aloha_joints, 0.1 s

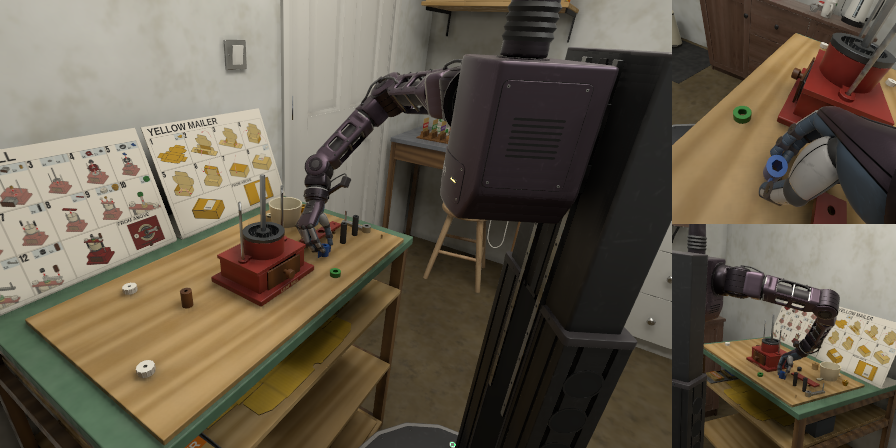R joints 75 73 -121 96 136 -39 -62, 330 -270 39, -38 16 -91, 56 83 -9, 26, tips 13 12 105, 20 50 106, 6 52 106, -8 34 55, -17 32 50. Torso joints 722. Base. Camera 290 607 523, 1 -90 -43, -100 -4 5
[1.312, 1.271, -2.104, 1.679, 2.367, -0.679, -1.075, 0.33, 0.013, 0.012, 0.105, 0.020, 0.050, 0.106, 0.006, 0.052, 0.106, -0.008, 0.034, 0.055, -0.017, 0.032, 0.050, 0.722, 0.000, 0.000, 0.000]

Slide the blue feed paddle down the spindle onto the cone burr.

[1.311, 1.271, -2.103, 1.678, 2.368, -0.679, -1.075, 0.14, 0.013, 0.022, 0.104, 0.019, 0.048, 0.106, 0.006, 0.050, 0.105, -0.008, 0.033, 0.055, -0.018, 0.032, 0.049, 0.722, 0.000, 0.000, 0.000]
